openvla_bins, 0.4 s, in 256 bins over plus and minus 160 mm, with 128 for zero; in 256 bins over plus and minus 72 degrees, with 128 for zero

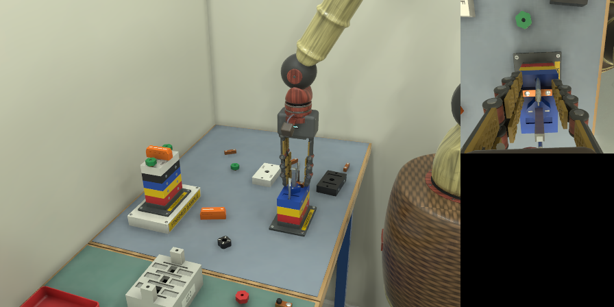R 171 59 1190, 5 89 45, 92 13 -36, 38. Camera 705, -5 -89 -45

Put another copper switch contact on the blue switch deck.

127 128 129 128 128 128 104
